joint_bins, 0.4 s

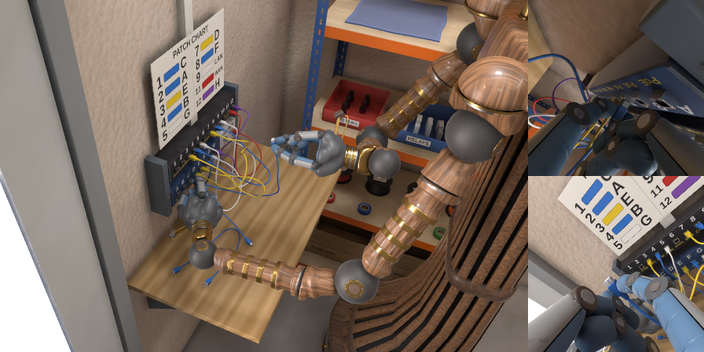R joints -8 31 -75 120 -57 -98 -123, 536 219 449, 100 8 -3, -3 0 -100, 0, tips 0 21 147, 14 1 181, 0 -24 104, -14 1 181. L joints 59 32 -65 71 -59 62 -12, 789 217 212, 48 -88 1, 87 47 14, 0, tips 0 -21 146, 13 0 181, 0 24 105, -13 3 181. Torso joints 483. Base. Camera 266 1226 1254, 22 -72 -66, -94 -34 5

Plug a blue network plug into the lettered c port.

128 128 128 128 128 128 128 0 128 128 128 128 128 128 128 128 128 128 128 128 127 130 127 127 128 127 134 0 128 128 128 128 128 128 128 128 128 128 128 128 128 128 128 128
